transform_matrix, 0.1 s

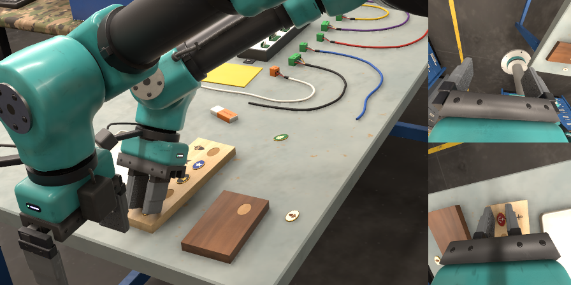R 751 170 856, 2 51 -86, 100 -5 0, 23. L 629 419 1004, 0 0 -100, 0 -100 0, 94. Camera 198 801 1452, 47 -72 -52, -86 -50 -9
right matrix: 0.038 0.999 0.024 0.751 0.861 -0.045 0.506 0.170 0.507 0.002 -0.862 0.856; gripper: 0.023
left matrix: 1.000 -0.001 0.001 0.629 -0.001 -1.000 -0.001 0.419 0.001 0.001 -1.000 1.004; gripper: 0.094

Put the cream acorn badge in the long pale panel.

right matrix: 0.046 0.999 0.029 0.741 0.861 -0.054 0.506 0.165 0.507 0.001 -0.862 0.867; gripper: 0.030
left matrix: 1.000 0.000 0.001 0.629 0.000 -1.000 -0.001 0.418 0.001 0.001 -1.000 1.004
